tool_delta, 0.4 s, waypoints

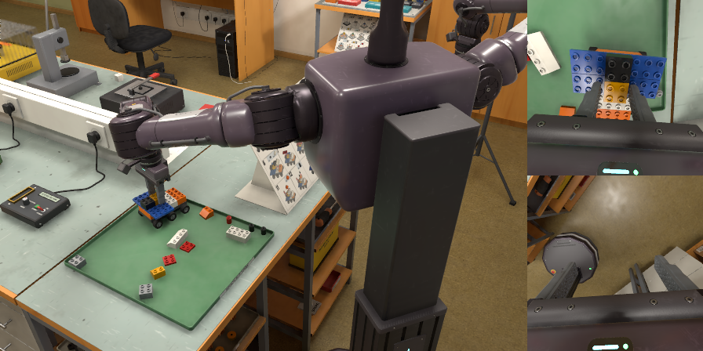R 561 668 1367, 0 100 0, 95 0 32, 110. L -339 889 1183, 0 100 0, -69 0 73, 39. Base. Camera 970, -2 57 82, 100 3 0

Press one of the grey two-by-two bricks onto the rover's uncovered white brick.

R500500500 L531499457500500497497 B500500500
